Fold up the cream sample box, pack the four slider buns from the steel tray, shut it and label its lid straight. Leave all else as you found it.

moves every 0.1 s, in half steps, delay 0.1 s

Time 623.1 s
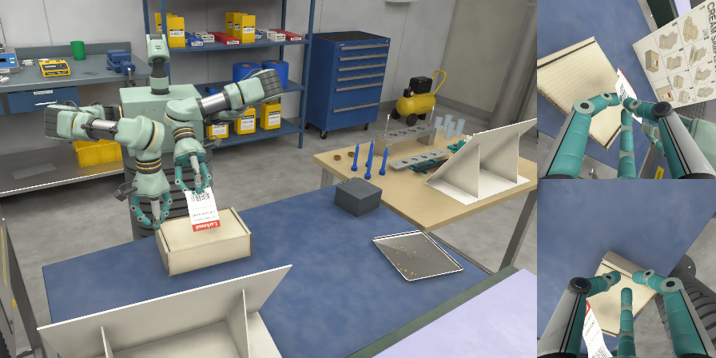C529 R433659474501600497458503591020t500482647i516509646m485509646e370606509 L458648497531567433529426439008t500503644i514492647m486492646e502592566

hold
L501498503
hold
hold
hold
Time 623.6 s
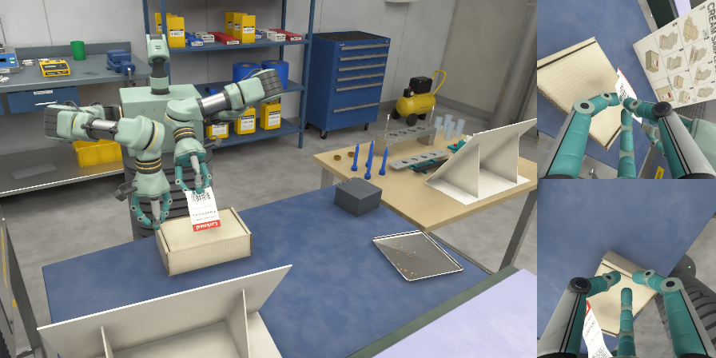C529 R433659474501600497458503591020t500482647i516509646m485509646e370606509 L459648498531567433529426439008t500503644i514492647m486492646e502592566

hold
hold
hold
hold
hold
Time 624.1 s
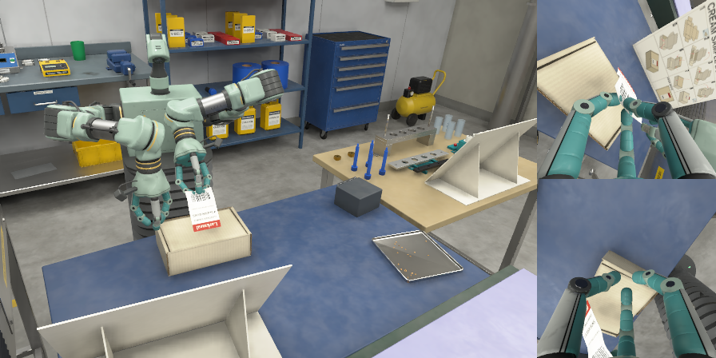C529 R433659474501600497458503591020t500482647i516509646m485509646e370606509 L459648498531567433529426439008t500503644i514492647m486492646e502592566

hold
hold
hold
hold
hold
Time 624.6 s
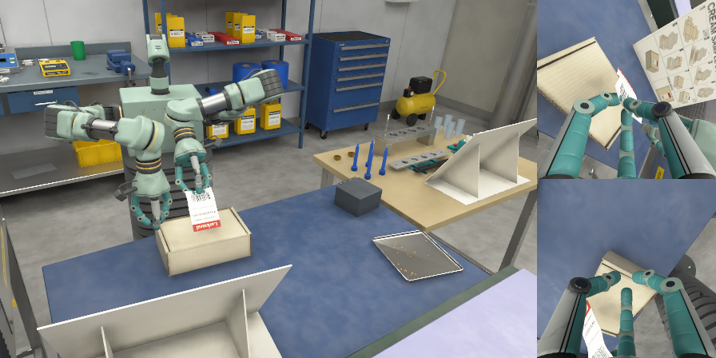C529 R433659474501600497458503591020t500482647i516509646m485509646e370606509 L459648498531567433529426439008t500503644i514492647m486492646e502592566

hold
hold
hold
hold
hold
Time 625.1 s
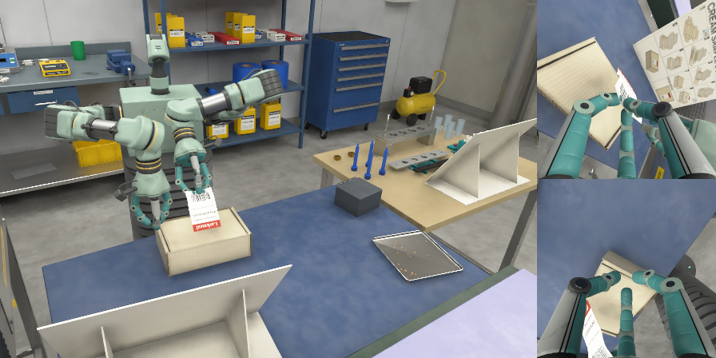C529 R433659474501600497458503591020t500482647i516509646m485509646e370606509 L459648498531567433529426439008t500503644i514492647m486492646e502592566

hold
hold
hold
hold
hold
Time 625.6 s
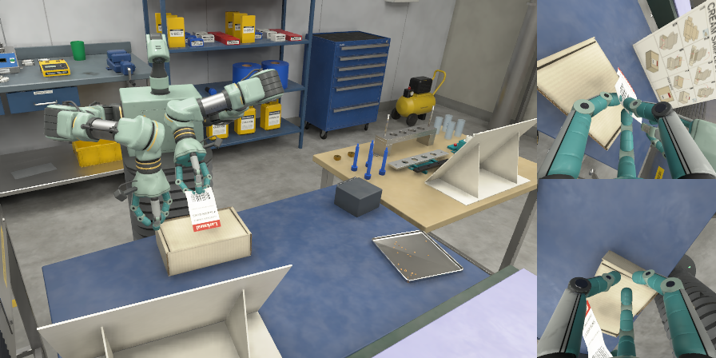C529 R433659474501600497458503591020t500482647i516509646m485509646e370606509 L459648498531567433529426439008t500503644i514492647m486492646e502592566

hold
hold
hold
hold
hold
